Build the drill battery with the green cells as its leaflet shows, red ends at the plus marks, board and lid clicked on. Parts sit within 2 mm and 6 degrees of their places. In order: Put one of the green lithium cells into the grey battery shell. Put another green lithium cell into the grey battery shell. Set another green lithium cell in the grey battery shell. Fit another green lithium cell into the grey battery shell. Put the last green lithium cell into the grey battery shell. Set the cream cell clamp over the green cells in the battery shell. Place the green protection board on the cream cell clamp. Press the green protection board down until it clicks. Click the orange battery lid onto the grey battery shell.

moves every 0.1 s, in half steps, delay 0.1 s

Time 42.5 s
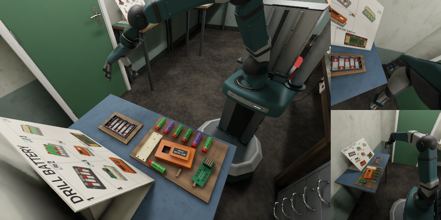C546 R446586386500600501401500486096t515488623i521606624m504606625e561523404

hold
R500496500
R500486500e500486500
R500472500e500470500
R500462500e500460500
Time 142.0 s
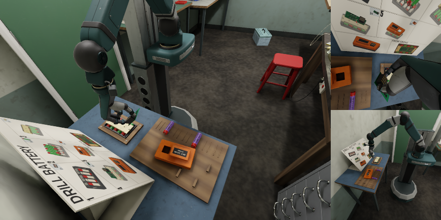C546 R462598331558580516423560478013t515527624i515564625m506545564e486499405

B566497469
B563498471
B559498473
B555498474
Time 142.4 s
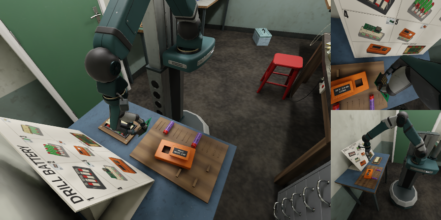C546 R471598320559580511421560485013t515527624i515564625m506545564e499499393

B548498477
B540499482
R499500502 B532499486
B524499489
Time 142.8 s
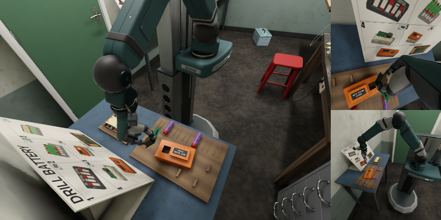C546 R478598310560580507420560491013t515527624i515564625m506545564e511499381

B515499493
B506499497
R499498502 B501499491
B501499475
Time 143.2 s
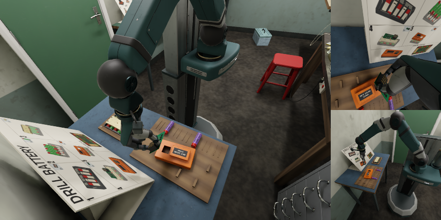C546 R481598307560580505420560493013t515527624i515564625m506545564e516499377

R498500499 B502499457
B504499444
R497500501 B504499437
R499500502 B504499434
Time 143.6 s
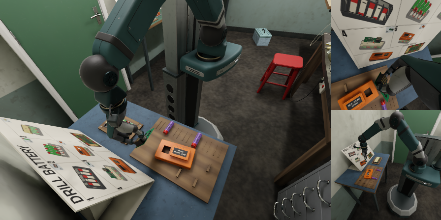C546 R464598315560580497420560504013t515527624i515564625m506545564e507499380

B504499435
B504499441
B503499452
B502499467
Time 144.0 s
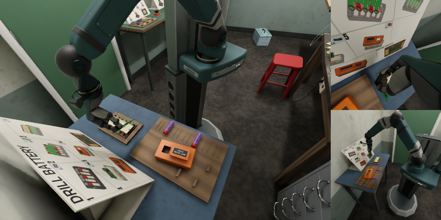C546 R444598329558580486422560519013t515527624i515564625m506545564e499499384

B501499483
R503498499
R504498497
Rt502517495i502486496m500500499
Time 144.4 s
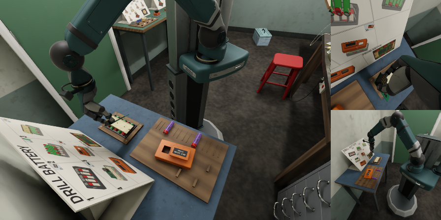C546 R440598333558580483423560522013t515527624i515564625m506545564e498499385

hold
hold
R498498504502508496500 B500500500
R496498509505520494500
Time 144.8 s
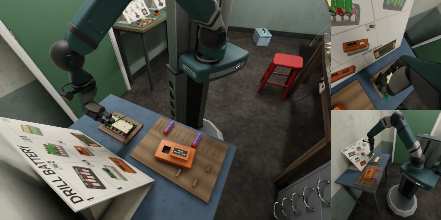C546 R440598333558580483423560522012t516528624i515565625m506545563e498499385

R492496516510534489500
R490494522514546484500
R491492524517552483500
R491492524518552484500
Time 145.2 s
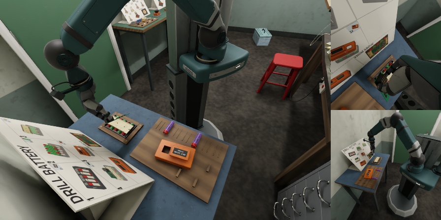C546 R438596336558576472439564548012t516528624i515565625m506545563e495502385

R491494524520552485500
R489496524522550486500
R490502522524550487500
R492508523526550488500
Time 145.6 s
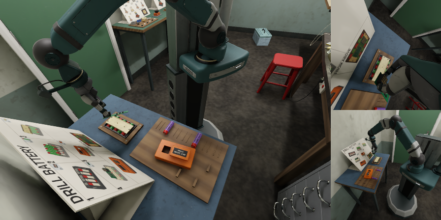C546 R436595341553576462471558576012t516528624i515565625m506545563e490507385

R494516522527550489500
R494524522529548489500
R493532521531546490500
R493538521533546491500
